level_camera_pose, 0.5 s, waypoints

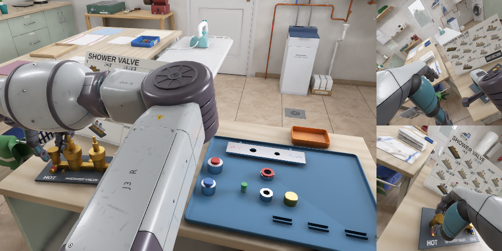R -397 479 663, -1 100 0, 49 1 87, 28, tips 22 32 153, 34 81 154, 9 80 154. L -563 233 647, 0 100 0, -22 0 -98, 119, tips 21 14 152, 30 -130 154, 6 -130 154. Camera 547, 0 51 86, 100 1 0
R401620416499600500549501587028t500500500i500500500m500500500 L359558412500600500478500402119t500500500i500500500m500500500

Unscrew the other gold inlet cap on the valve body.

R401620416501600500552500586029m500502500
